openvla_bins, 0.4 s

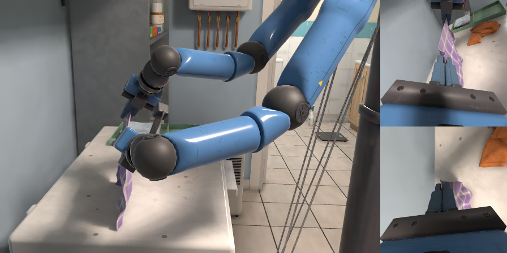R -178 -35 1094, -53 57 63, 84 45 30, 6. L -138 40 869, -35 -6 94, 75 58 32, 6. Base. Camera 502, 2 -96 -29

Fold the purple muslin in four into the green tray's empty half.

156 150 140 128 128 126 0 156 151 141 118 119 134 0 128 128 128
